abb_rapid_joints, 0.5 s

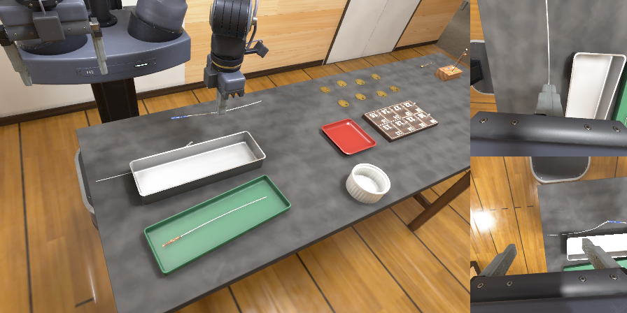R joints -19 23 2 100 -21 66 31, 429 -120 234, 0 0 -100, 0 100 0, 110. L joints 2 36 8 105 -35 47 -61, 455 183 92, -1 0 -100, 100 -4 -1, 0. Torso joints 525. Camera 952 -94 551, -55 38 -74, 45 88 12
T_ROB_R: MoveAbsJ [-18.9,22.6,2.3,100.2,-21.4,66.3,31.4], vmax, fine, tool0;
T_ROB_R: g_MoveTo 110.0;
T_ROB_L: MoveAbsJ [1.9,36.4,8.5,104.8,-35.2,47.0,-61.1], vmax, fine, tool0;
T_ROB_L: g_MoveTo 0.0;
Set_torso [524.8];

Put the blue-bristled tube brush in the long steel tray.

T_ROB_L: MoveAbsJ [-6.0,50.3,10.6,83.1,-33.7,57.0,-60.2], vmax, fine, tool0;
T_ROB_L: g_MoveTo 0.3;
